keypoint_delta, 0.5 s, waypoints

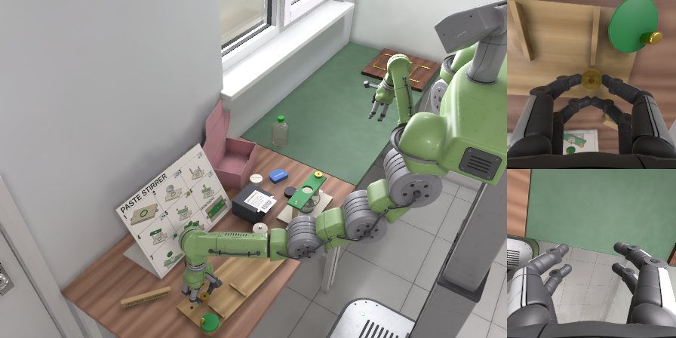R 500 1005 1490, -7 94 34, 28 -30 91, 66, tips 19 -41 147, 18 41 147, -18 41 147, -18 -41 146. L -167 1222 780, -2 100 0, -62 -1 -79, 24, tips 19 20 146, 18 -21 146, -18 -6 141, -18 6 141. Base. Camera 1275, 0 67 75, 100 0 0

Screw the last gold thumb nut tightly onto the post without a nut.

R501500500501499505499502497t500500500i500500500m500500500r500500500 L615437582457491525414489515t500487495i500519493m500504498r500496498 B500500500
